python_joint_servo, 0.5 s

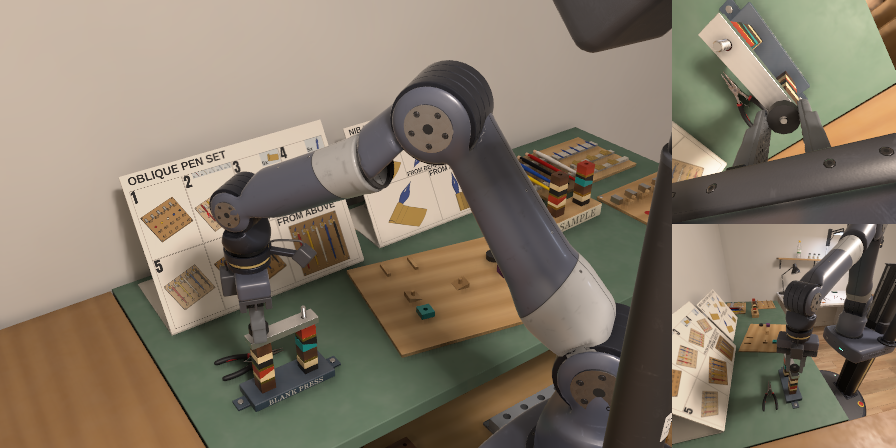R joints -25 41 75 0 64 144, 517 217 140, 0 -1 -100, -88 47 0, 30. Torso joints 531. Base. Camera -283 668 876, 68 -52 -52, -63 -78 -4
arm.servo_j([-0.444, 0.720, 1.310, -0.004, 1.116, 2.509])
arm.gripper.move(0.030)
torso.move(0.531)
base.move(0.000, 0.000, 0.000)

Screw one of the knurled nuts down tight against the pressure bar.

arm.servo_j([-0.443, 0.720, 1.309, -0.001, 1.115, 2.918])
arm.gripper.move(0.000)
